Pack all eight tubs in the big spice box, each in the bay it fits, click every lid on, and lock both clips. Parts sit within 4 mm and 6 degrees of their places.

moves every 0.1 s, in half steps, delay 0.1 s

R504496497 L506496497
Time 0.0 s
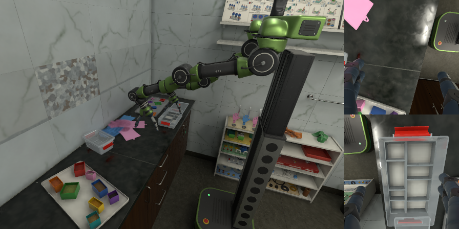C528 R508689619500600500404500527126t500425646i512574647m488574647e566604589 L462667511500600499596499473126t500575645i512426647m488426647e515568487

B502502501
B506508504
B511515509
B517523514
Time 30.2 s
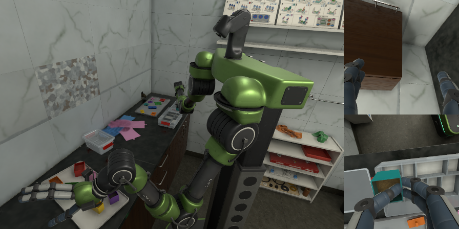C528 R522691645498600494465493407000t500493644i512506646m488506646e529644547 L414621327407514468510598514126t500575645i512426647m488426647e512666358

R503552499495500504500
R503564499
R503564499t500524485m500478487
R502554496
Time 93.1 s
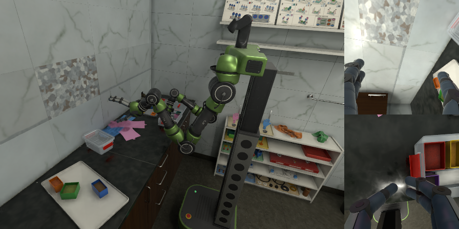C528 R492693581487598515534490593013t500484646i512515647m488514647e583671571 L422621473401514507515598509126t500575645i512426647m488426647e526666466

B513563501
B513566501
B513567500
B514568500
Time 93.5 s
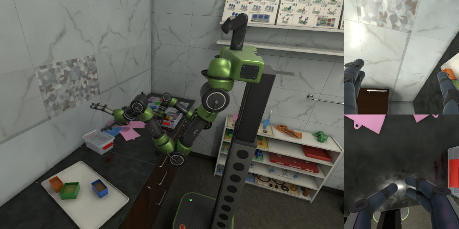C528 R477693556487598515534490593013t500484646i512515647m488514647e569671547 L407621448401515507515598509126t500575645i512426647m488426647e512666442

B514568501
B514567501
B513564501
B513561501
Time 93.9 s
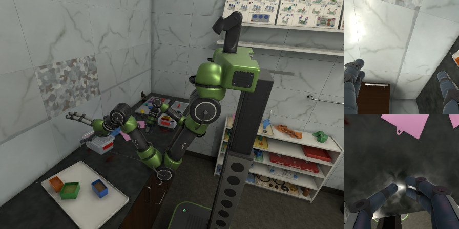C528 R462693530487598515534490593013t500484646i512515647m488514647e554671521 L392621422401515507515598509126t500575645i512426647m488426647e496666416

B512558501
B511554500
B510549500
B509543500
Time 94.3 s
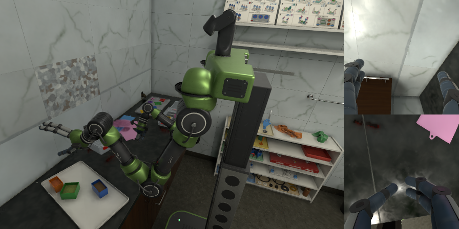C528 R449693509487598515534490594013t500484646i512515647m488514647e540671499 L379621400401515507515598509126t500575645i512426647m488426647e483666393

B507536501
B506529501
B505522500
B503515500
